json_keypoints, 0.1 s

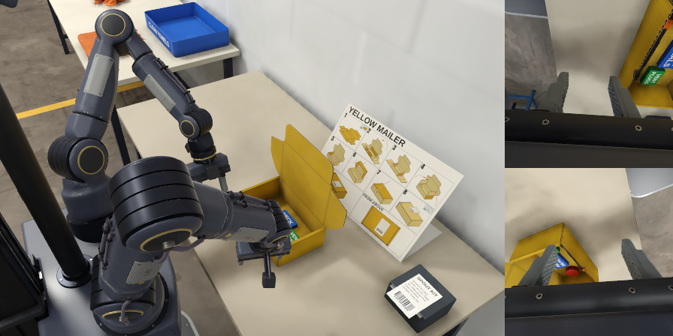R 355 -194 194, 12 32 -94, -94 33 0, 80. L 357 53 160, 0 -40 -92, 100 1 0, 50. Base. Camera 71 -668 972, 36 65 -67, 87 -49 0
{"right": {"points": [340.9, -233.1, 307.0, 401.9, -211.1, 194.3, 307.5, -177.6, 194.2]}, "left": {"points": [356.5, 101.3, 270.4, 391.3, 53.6, 160.3, 321.8, 53.1, 160.5]}, "base": [0.0, 0.0, 0.000]}

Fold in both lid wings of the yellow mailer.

{"right": {"points": [361.9, -243.3, 307.4, 404.4, -208.5, 196.6, 347.1, -190.3, 196.6]}, "left": {"points": [373.2, 107.2, 282.0, 403.0, 61.6, 171.0, 343.5, 61.2, 171.1]}}
